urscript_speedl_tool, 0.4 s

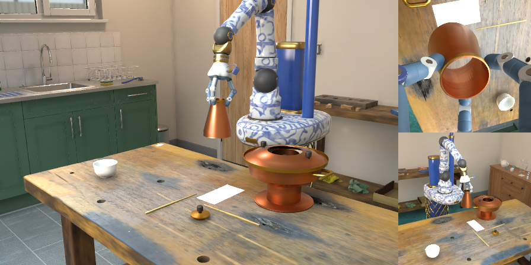R 64 267 1533, -11 97 -23, -99 -13 -10, 54, tips 0 -36 146, 30 18 146, -29 17 146. Base. Camera 1363, 0 24 97, 100 2 0

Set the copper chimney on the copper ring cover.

speedl(in_tool([0.160, -0.161, -0.035, 0.06, 0.03, -0.30]), a=5)
rq_move(185)
set_thumb([0.000, 0.000, 0.000])
set_index([0.000, 0.000, 0.000])
set_middle([0.000, 0.000, 0.000])
set_base([0.000, 0.000, 0.000])
